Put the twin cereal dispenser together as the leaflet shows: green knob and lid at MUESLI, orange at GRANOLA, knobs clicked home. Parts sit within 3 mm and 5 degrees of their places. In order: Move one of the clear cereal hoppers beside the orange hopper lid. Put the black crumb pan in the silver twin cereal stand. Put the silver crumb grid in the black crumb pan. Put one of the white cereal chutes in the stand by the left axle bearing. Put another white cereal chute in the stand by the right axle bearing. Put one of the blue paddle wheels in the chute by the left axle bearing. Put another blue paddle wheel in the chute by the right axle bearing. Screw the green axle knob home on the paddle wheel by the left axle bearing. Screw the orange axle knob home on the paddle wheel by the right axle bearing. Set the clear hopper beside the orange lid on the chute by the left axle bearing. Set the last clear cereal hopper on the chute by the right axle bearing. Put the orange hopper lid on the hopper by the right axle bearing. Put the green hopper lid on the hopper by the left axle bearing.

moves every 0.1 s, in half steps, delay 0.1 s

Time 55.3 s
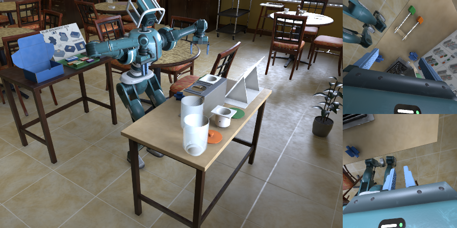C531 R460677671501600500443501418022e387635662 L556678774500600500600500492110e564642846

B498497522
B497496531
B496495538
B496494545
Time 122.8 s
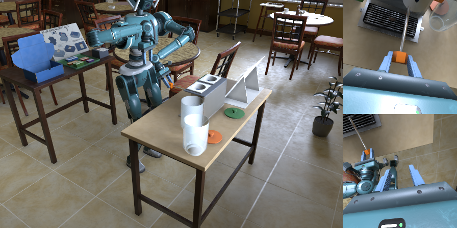C531 R465656671501600501442501419049e394614651 L504712699551579468446501416038e532634751

L499498493500504500500e500500500
L500498497500502500500
hold
L501500502
hold
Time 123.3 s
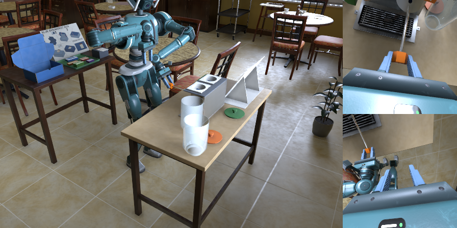C531 R465656671501600501442501419049e394615651 L504711698551579466444500417038e532634752

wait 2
L503500498
L508498494500500497500
L516498488
L522498483
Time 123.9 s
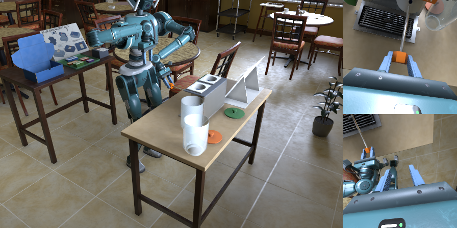C531 R465656671501600501442501419049e394615651 L505711698552579467444501417038e533634752

L529500479
L534500475
L539500475
L540500473
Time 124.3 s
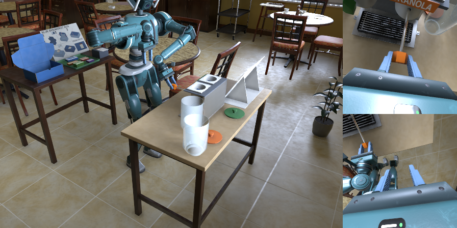C531 R465656671501600501442501419049e394615651 L511711693552579467445501417038e534633753

L540500471
L540500471
L539500472
L540500473
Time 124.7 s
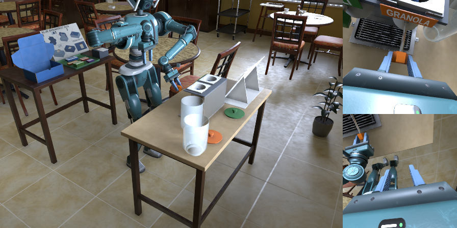C531 R465656671501600501442501419049e394615651 L520711687552579467445501417038e536633754

L540500473
L539500475
L533500477
L528500480
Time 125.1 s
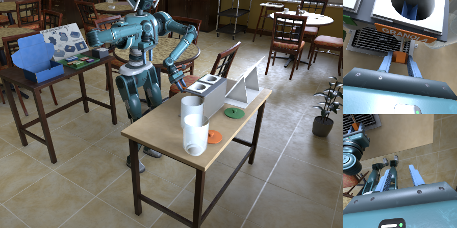C531 R465656671501600501442501419049e394615651 L528712682552579467445501417038e537633755

L523500484
L518500488
L514500489
L517500489
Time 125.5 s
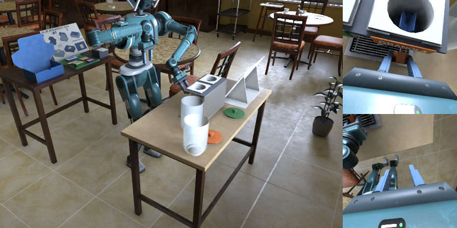C531 R465656671501600501442501419049e394615651 L532712679551579467445501417038e536634755

L518500488
hold
L518500488
hold
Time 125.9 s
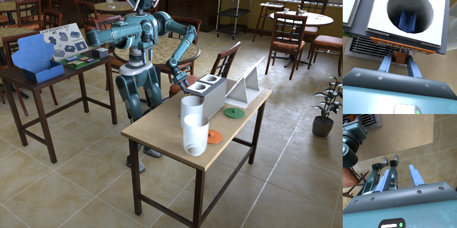C531 R465656671501600501442501419049e394615651 L532712679551580468445501417038e536634755

L512500493
L506500498
L501500502
L497500505
L494500505
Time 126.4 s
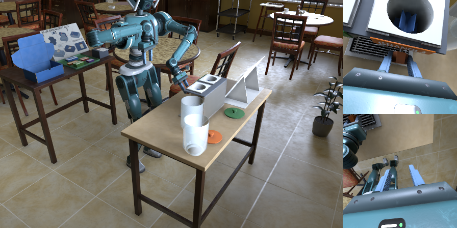C531 R465656671501600501442501419049e394615651 L532711679551579467444501417038e537634755

hold
hold
L498498501
hold
hold
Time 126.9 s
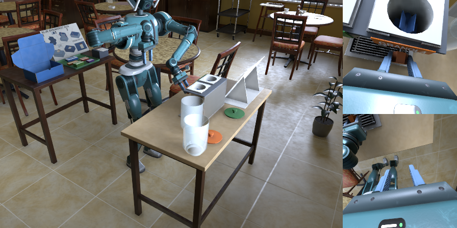C531 R465656671501600501442501419049e394615651 L532711679552579467444501417038e537634755

hold
L500500500
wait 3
R500500500500500500485 L500500500500500500516
hold
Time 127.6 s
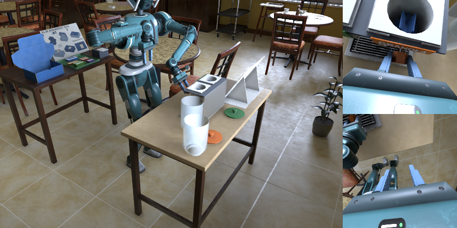C531 R465656671501600501442501419048e394615651 L532711679552579467445501417038e537634755

hold
hold
hold
R513506490500506500500 L491488507
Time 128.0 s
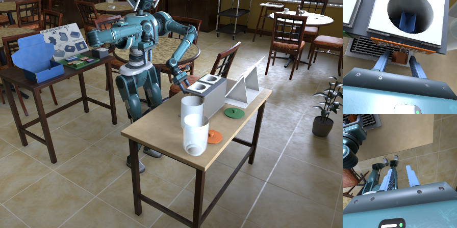C531 R465656671501600501442501419034e394615651 L532711679552579467445501417054e537634755

R531516475500518500500 L475472517
R556528458500534500500 L470460524
R575538443500552500500 L474458525
R587544433500566500500e573488488 L488458540501498502500
